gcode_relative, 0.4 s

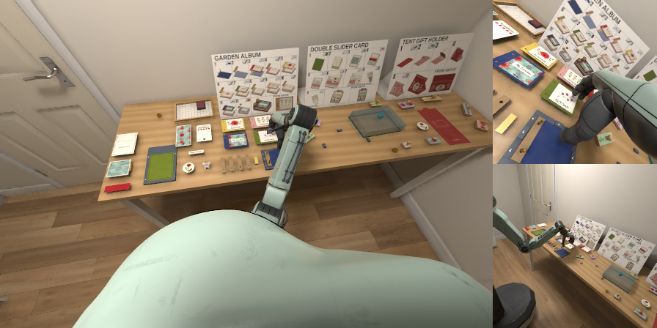R 575 -333 79, 1 0 -100, 99 -17 1, 89, tips 19 2 149, 31 110 150, 8 110 150, -13 49 80. Base. Head -19 58. Camera 96 -23 720, 51 -18 -84, -33 -94 0

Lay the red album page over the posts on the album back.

G91 G1 X67.8 Y-66.7 Z0.5 A0.0 B0.0 C0.0 S89.3
